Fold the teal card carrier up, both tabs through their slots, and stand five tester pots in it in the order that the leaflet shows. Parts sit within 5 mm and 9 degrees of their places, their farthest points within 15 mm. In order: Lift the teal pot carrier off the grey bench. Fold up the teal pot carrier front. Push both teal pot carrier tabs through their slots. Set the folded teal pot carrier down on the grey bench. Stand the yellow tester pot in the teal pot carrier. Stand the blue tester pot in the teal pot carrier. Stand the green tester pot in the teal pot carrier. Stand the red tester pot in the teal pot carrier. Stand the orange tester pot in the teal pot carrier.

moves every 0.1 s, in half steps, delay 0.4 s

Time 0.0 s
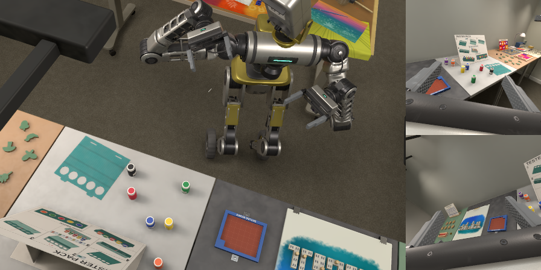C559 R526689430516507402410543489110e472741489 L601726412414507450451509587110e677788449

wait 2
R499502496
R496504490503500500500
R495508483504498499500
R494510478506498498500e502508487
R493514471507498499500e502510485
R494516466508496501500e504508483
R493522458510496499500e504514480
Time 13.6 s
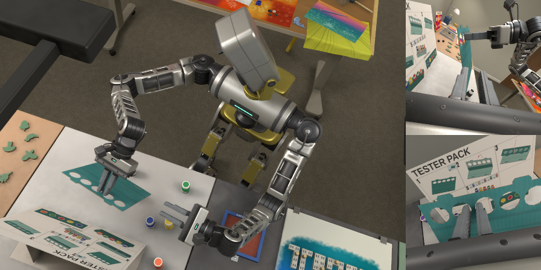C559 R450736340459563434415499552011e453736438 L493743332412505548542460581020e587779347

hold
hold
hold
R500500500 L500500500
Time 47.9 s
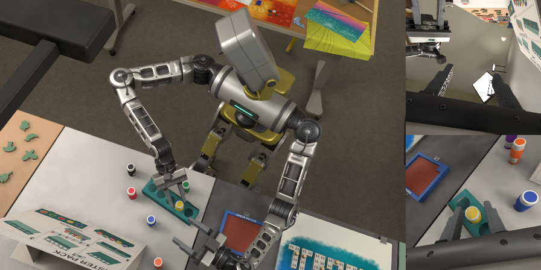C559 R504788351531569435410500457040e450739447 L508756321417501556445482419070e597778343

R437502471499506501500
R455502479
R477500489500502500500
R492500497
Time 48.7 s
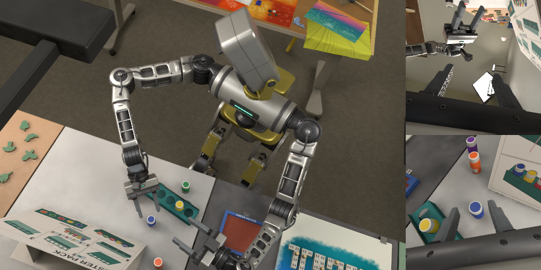C559 R481787341527569433407500463052e450739448 L508756321417501556445483419070e597778343

R508540479
R508534482
R506522489
hold
hold
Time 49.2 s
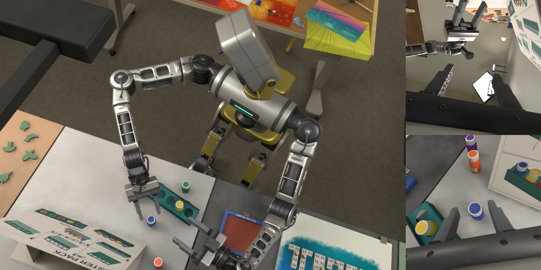C559 R481790339527569433407500463052e451741445 L508756321417501556445482419070e597778343

R500498500500500500472
hold
hold
R500500500
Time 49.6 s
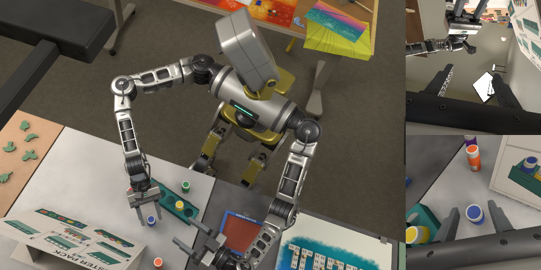C559 R482795336527569433407500463052e452743442 L508756321417501556445482419070e597778343

R500496500
R500480500500500500495
R500458500e497474503
R503434500500496500500
R507422502
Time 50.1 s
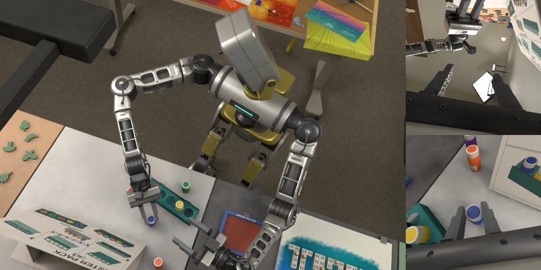C559 R482795336527569433407500463028e452743442 L508756321417501556445482419070e597778343

R528432507500496500500
R551452516500494500500
R575476522500494500500
R591494524500494500500
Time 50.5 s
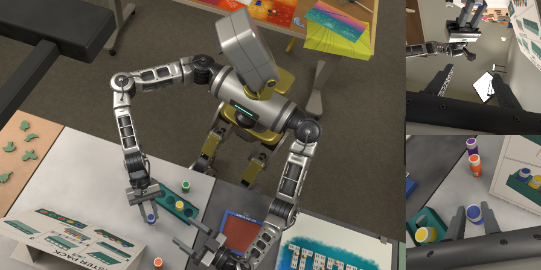C559 R483787336527569433407500462028e451739443 L508756321417501556445482419070e597778343

R596502524
R592504525500496500500e510490475
R575514522500496500500e510498475
R554524516501496499500e508504479
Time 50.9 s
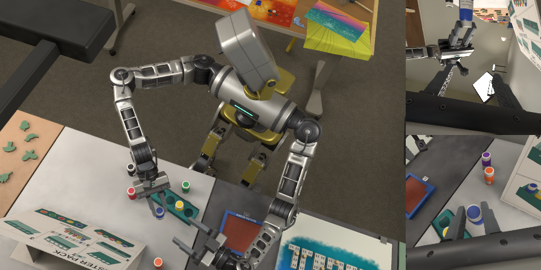C559 R493776339530569434409500459028e451733443 L508756321417501556445482419070e597778343

R528534507
R510536502
R501524501
hold
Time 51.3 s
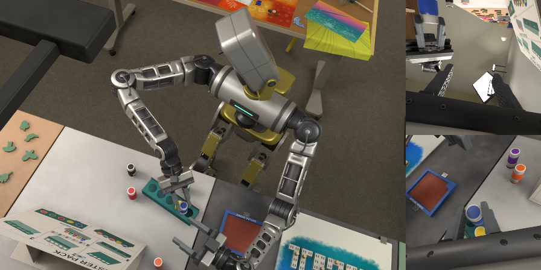C559 R512777344531569435410499456028e453731438 L508756321417501556445482419070e597778343

R500500500
hold
R500502500
R499512499
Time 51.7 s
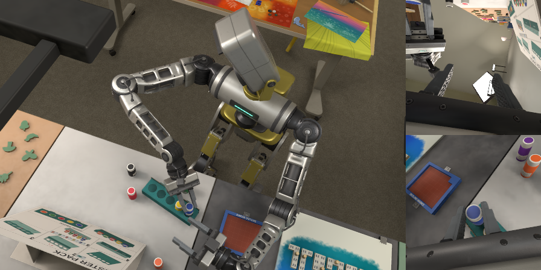C559 R516784345532569435410500455028e454735436 L508756321417501556445483419070e597779343

R499522499
R499532499
R500536500
R500538500
R500534500
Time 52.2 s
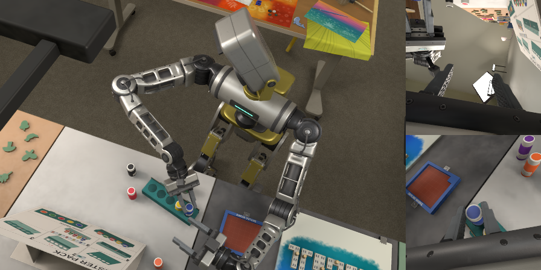C559 R516786345532569435410500455028e454735436 L508756321417501556445482419070e597779343

R500520500
hold
hold
R500500500500500500510
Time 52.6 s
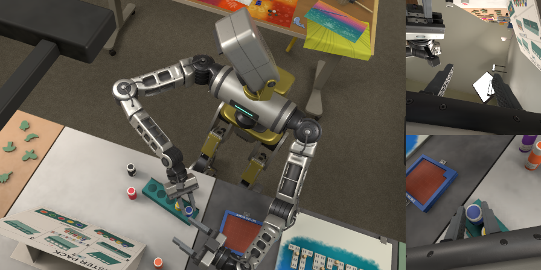C559 R516793345532569435410500455028e454740436 L508756321417501556445482419070e597779343

hold
R500498500
hold
R499496501
R498484504e499482501
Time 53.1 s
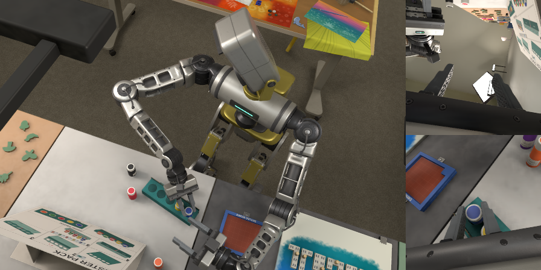C559 R516795345532569435410500455028e454742436 L508756321417501556445482419070e597779343

R497468508501502501500
R493462522503504503500
R490464541504506502514
R488480564504506502500
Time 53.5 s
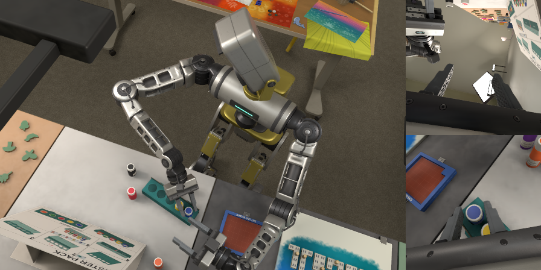C559 R516795345532569435410500455038e454742436 L508756321417501556445482419070e597779343

R487496581504506502500
R486504587504506502500
R488504583504506502500
R490502567504506502500e491496556
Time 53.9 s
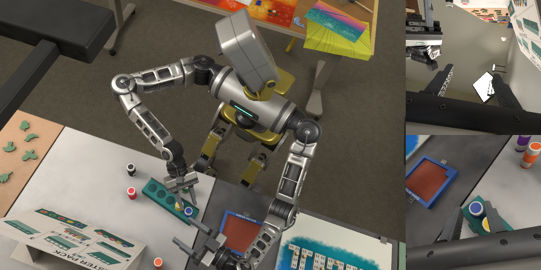C559 R514787350530571436409500458051e452736440 L508756321417501556445482419070e596779343

R494502548504504502500e495494539
R496502525e497496521
R499502508 L500502500
hold
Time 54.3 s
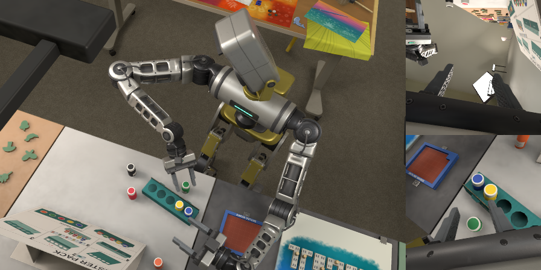C559 R512787368526573436407500462052e448737455 L508756321417501556445482419070e596779343

hold
R504516489
R507534481
R510540478
